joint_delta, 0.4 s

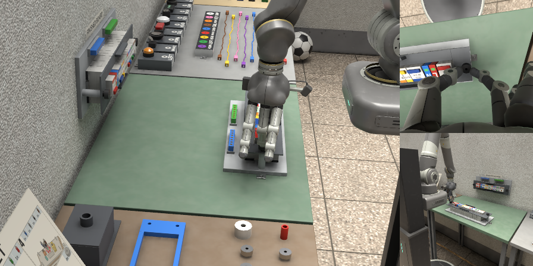R joints -11 13 6 144 -11 27 -67, 361 89 103, 0 -1 -100, 17 99 -1, 15, tips 0 -20 176, 30 125 157, 0 18 178, -30 122 159. Torso joints 822. Camera 417 1530 837, 7 -89 -45, -100 -9 4

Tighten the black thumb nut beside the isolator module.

R607503613503435499061501t500500500i500500500m500500500r500503498
